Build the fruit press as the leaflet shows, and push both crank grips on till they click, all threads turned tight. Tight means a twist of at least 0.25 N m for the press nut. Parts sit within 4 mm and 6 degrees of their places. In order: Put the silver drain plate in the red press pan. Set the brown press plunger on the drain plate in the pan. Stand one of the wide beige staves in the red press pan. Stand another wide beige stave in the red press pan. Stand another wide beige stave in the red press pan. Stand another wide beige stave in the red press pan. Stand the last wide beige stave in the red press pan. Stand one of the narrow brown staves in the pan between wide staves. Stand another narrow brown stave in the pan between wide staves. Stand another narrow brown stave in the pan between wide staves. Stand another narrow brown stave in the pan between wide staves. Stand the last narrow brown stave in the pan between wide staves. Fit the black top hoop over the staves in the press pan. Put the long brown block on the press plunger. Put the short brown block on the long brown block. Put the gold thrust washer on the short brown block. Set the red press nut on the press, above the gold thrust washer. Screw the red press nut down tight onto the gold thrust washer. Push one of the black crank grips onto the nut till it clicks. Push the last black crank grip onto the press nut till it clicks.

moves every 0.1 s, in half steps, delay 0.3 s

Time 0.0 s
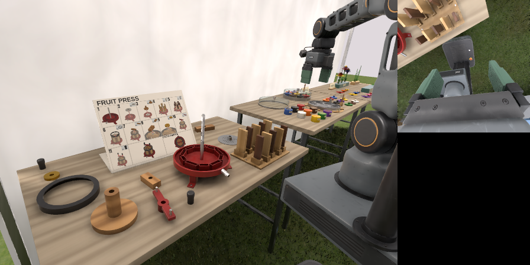C522 R622538478500600500591500542094e627475394

hold
R500494500
R500480500e500482500
R500464500e500464500
R500458500e500456500
R500462500e500458500
R500472500e500466500
R500488500
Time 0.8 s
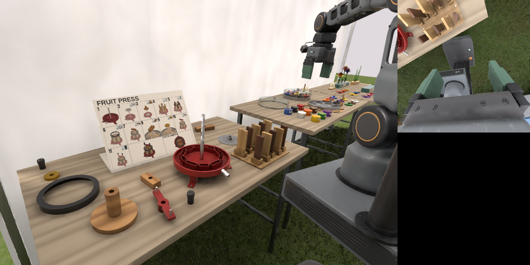C522 R622532477500600500591500542094e627471394

hold
hold
hold
hold
B501500504
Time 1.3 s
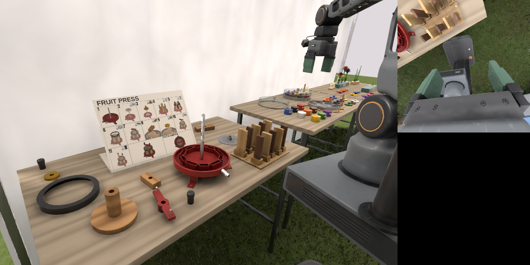C522 R622527477500600499591500542094e627464394

B505500515
B509500530
R496500502 B514501545
B517501556
B520501563
B521501568
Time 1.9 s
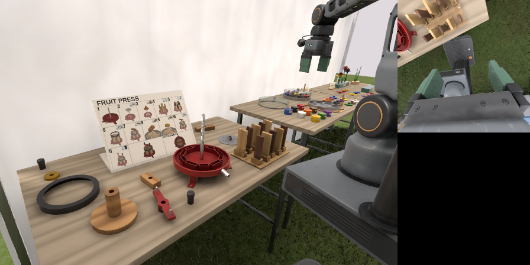C522 R615527479500600500588500547094e624465396

B522502572
B522502572
B522501566
R500500500 B519501558
B516501550
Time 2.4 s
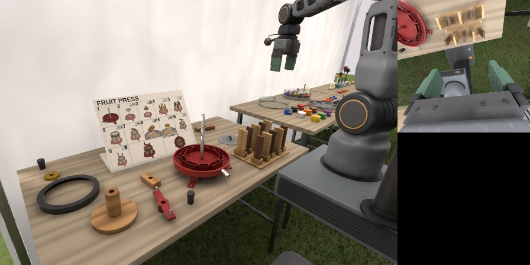C522 R585527480500600499575500566094e614465402

B512501539
B508500525
R503500501 B503500510
hold
hold
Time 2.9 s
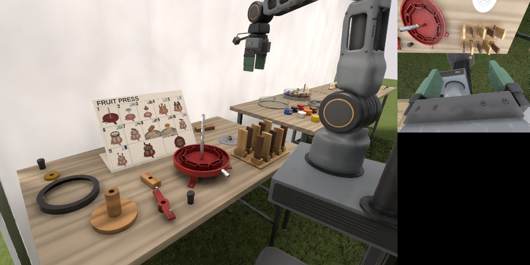C522 R557527475500600500559500581094e602465405

hold
hold
R490512507502506504460
R477528512505514507460
R465542520508524508460
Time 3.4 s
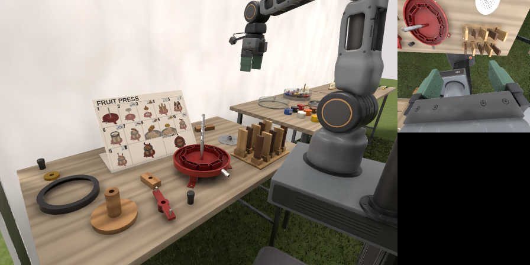C522 R556527475500600500558500581094e602465405

R459552526508528509460
R457558532511530510465
R457560532514532512500
R462560532514532512500
R467562534514532512500
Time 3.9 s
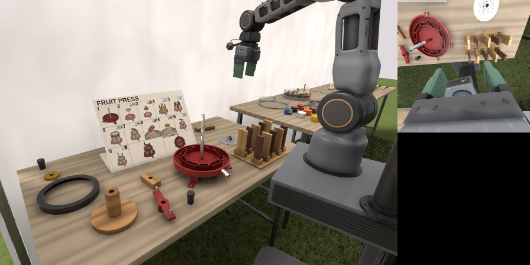C522 R549536479495600505570500571071e599465409

R470564537515532509500
R474564535514530507500
R477566538514530507500
R483566540516532506500
R487566540518532505500
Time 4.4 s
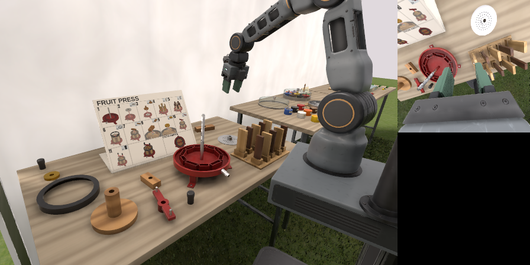C522 R539553489490597520589500547045e591468418

R491566539518532505500
R496568541517532504500
R501566543516532502500
R506566543516532502500
R512564543518530501500
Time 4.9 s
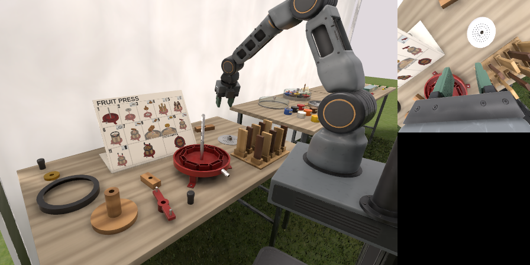C522 R535572499493593536598500518045e582475428

R516564543517530499500
R519562544516532497500
R524562544518534497500
R529560542518532497500
R534558542515532495500
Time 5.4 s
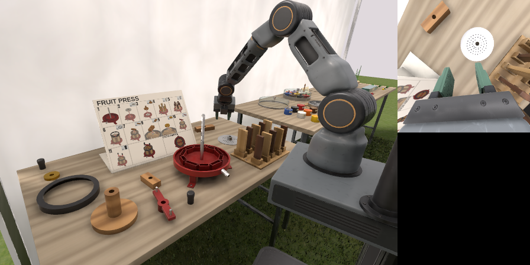C522 R537592512507586551599500486045e571489442

R535558541515532494500
R534554538515528494500
R532546534515526494500
R526532526511520495500
R518522516505514496500
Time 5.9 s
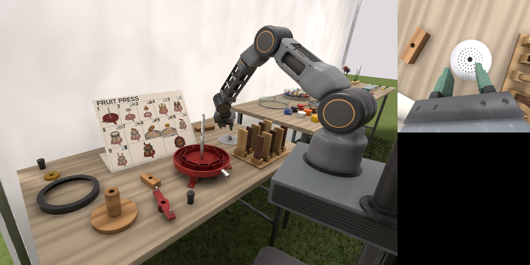C522 R546609523528577557590500457045e565506452

R509510507
R503504501502502499500
hold
R500500500
R500502500
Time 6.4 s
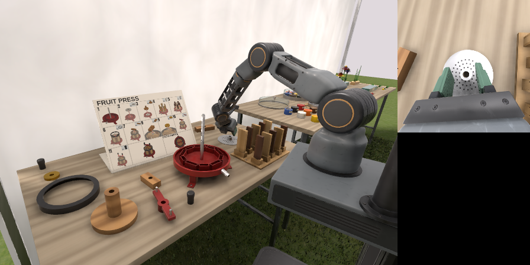C522 R551615528538572557583500445045e564513456

R500514500
R501526497500500500472
R501532497
R499526498500498500500
R499516498
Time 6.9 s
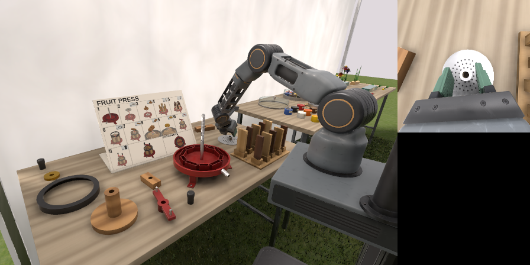C522 R551619527539572558583500444045e563516456

hold
hold
hold
hold
hold
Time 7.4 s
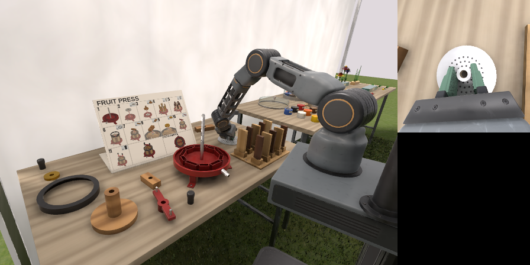C522 R551622527538572558584500445026e563518457

R500476500
R500448500500500500490
R500418500
R500400500500498500500
R499390498500494500500
R498390496500494500500
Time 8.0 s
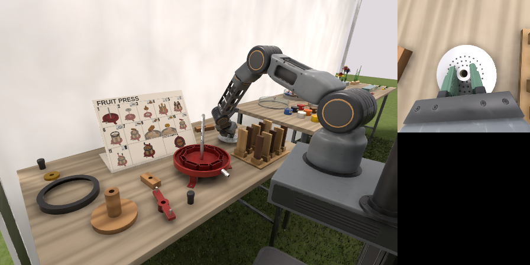C522 R551615527538572558584500445025e564510455

R496392491501494497500
R491394484501494497500
R484396474500494500500
R481400462500494500500
R474410450500494500500
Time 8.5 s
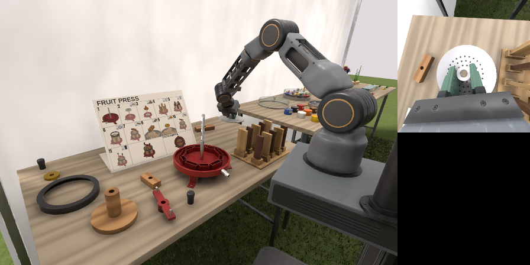C522 R551588526535572560586500449025e570494447

R467422438500494500500
R461436425500494500500
R457450416500494500500
R452466410500494500500
R451478406500494500500
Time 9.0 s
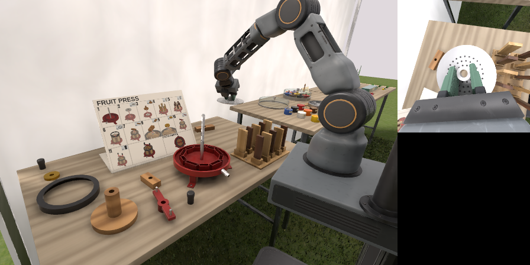C522 R543561512531572562589500455025e577477428

R450488404500496500500
R450496404500496500500
R450502404500494500500
R450504404500494500500
R450504404500494500500
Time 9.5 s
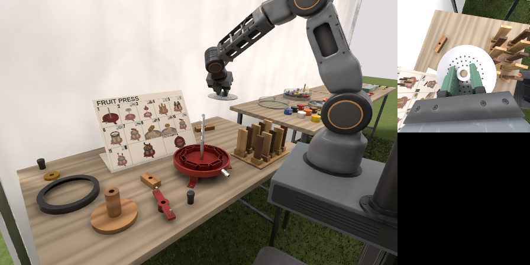C522 R530554487528572564592500460025e577472415

R450508404500494500500
R452512410500494500500
R459514420500494500500
R468518442500496500500
R480520463500498500500
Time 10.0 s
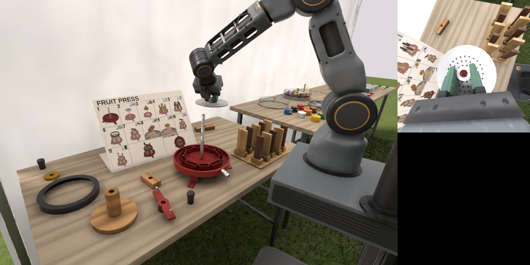C522 R516555461524572565594500466025e572473407

R490514482
hold
hold
hold
R500510500
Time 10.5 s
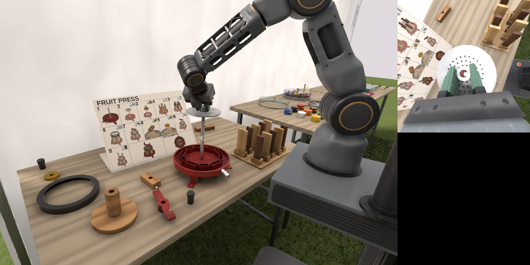C522 R511559450523572566595499468025e568475404

R502520499
R502530499
R499538498
R499560498501498502500
R500582500
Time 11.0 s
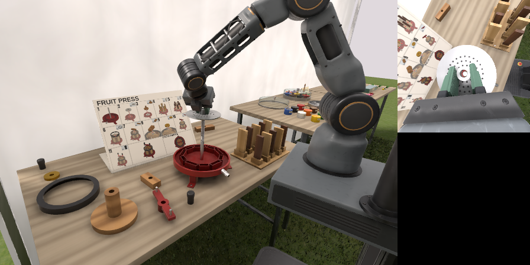C522 R511562450523572566595500468025e567475404

R500594500
R500596500
R500596500
R500594500500500500500
R500586500
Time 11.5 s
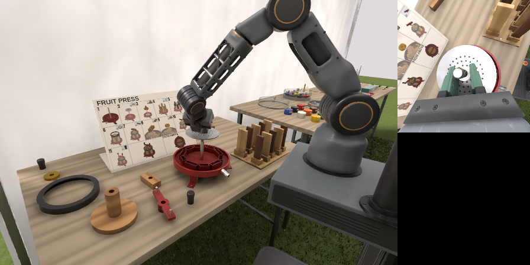C522 R511583450522572566595500469025e557482406

R500576500
R500554500
R499534498
R499514498
hold
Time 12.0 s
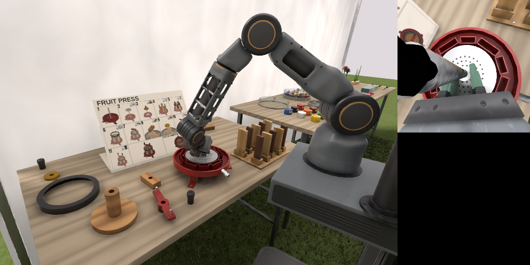C522 R511607450522572566595500468025e544497408

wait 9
R500500500500500500515
hold
hold
hold
hold
hold
hold
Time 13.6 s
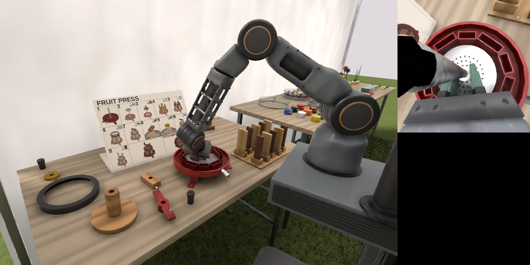C522 R511610449522572566595500469028e542500409

hold
R498480490
R494456476
R488438462
R482436453
R472448445500498500500
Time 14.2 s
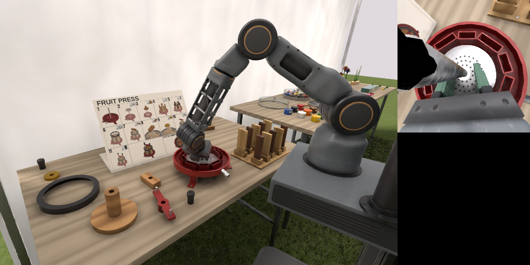C522 R510607448522572566595500469040e544497407

R459464439500494500519
R442480436500482500500
R432490434499470498500
R428496433500464500500
R426500434500464500500
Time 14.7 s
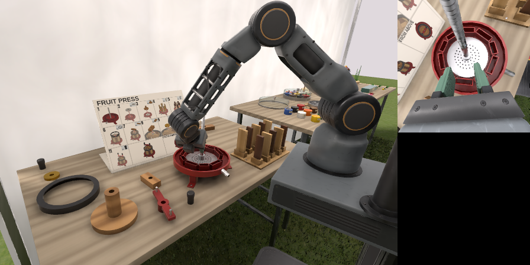C522 R504594435520572567596500471040e547492399

R426500434500464500500
R427500431500462500500
R427500431501462502500
R427500431501462502500
R427500431500462500500
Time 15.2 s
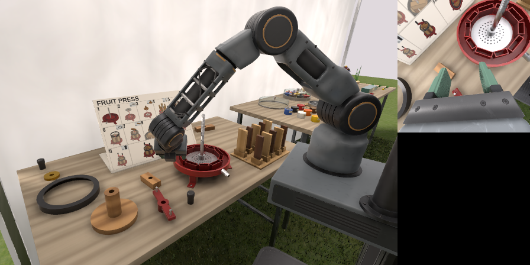C522 R482592415496571570600500506059e544497387

R427500431500462500500
R424502430500462500500
R427504431500464500500
R431510436499464503500
R440516443499468503500
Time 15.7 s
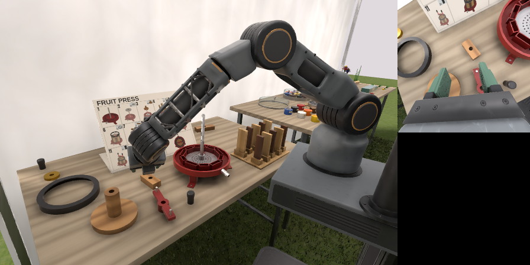C522 R463592398474571565593500538059e541504381

R457520460500476500500
R474524476500482500500
R490516491
hold
hold
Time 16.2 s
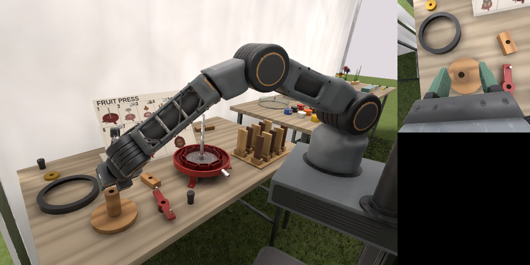C522 R446596381455571554576499564059e537516375

hold
hold
hold
R501500502
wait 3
R500514500
R500530500
R500540500
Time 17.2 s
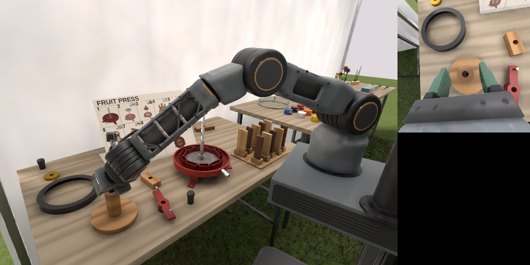C522 R445598381453571553575500566059e537516375

R500540500500500500471
R502538499
R502530499
R500516500
hold
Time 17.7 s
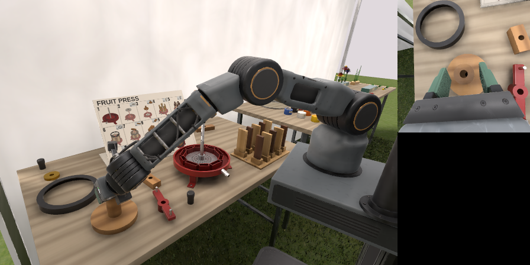C522 R445607381454571553575499566059e535523374

hold
hold
hold
R500476500
R500446500
R503414501499506503500
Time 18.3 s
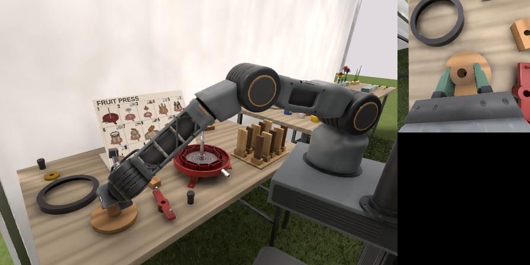C522 R445610380454571553575500566039e534524374

R503396501501512502500
R503388501500514500500
R506386504500518500500
R512388512500520500500
R517390519500518500500
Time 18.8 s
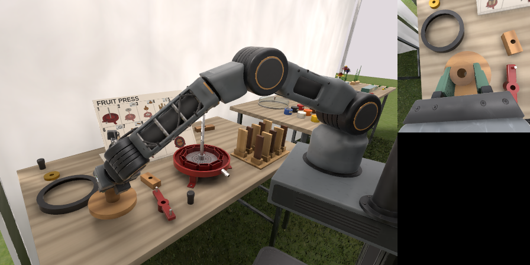C522 R445590381456571555578500562039e539511375

R525396528500518500500
R535400540500520500500
R546412550501520502500
R557424560503520501500
R565440570502518499500
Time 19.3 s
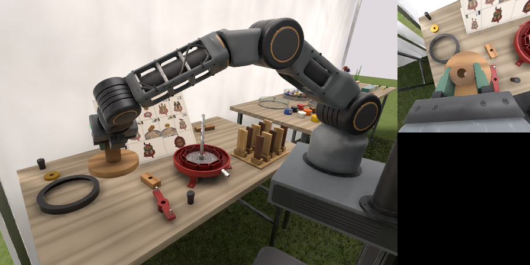C522 R449563384465571561587500549039e544500378

R569454575500518500500
R574470579500520500500
R577482582500520500500
R576490585500520500500
R578496584500520500500
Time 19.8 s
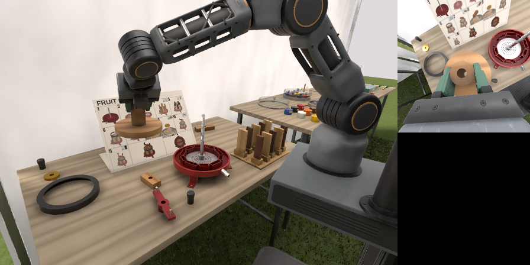C522 R465544401476571567594500533039e556484386

R578502584502520499500
R578504584502518499500
R578504584500518500500
R577506582500520500500
R573510577500518500500
